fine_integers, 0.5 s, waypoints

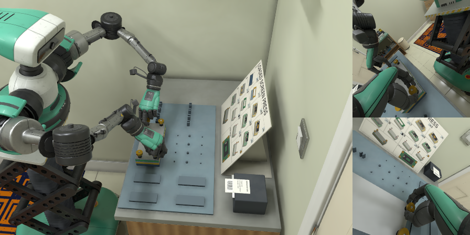R 479 -32 74, -2 1 -100, 100 -7 -2, 18, tips 16 31 124, 24 62 125, 6 64 126, -10 42 56, -22 42 51. L 419 154 79, -1 1 -100, 23 97 1, 19, tips 16 -30 124, 23 -63 125, 6 -64 125, -10 -43 56, -22 -41 51. Base. Camera 680 -966 1080, -9 75 -66, 99 10 -2
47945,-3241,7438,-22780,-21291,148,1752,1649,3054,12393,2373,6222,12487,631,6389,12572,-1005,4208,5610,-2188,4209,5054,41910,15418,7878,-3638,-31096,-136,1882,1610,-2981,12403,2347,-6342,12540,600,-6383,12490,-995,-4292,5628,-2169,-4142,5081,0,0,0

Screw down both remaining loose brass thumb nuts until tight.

48070,-3578,7527,-30759,-6246,124,270,1347,3982,12115,2238,5639,12304,558,5571,12278,-1005,4308,5609,-2150,4210,5043,41828,15201,7864,-19391,-24592,-6,392,1540,-3973,12206,2288,-5812,12353,622,-6086,12266,-1006,-4323,5625,-2102,-4061,5125,22,18,-6
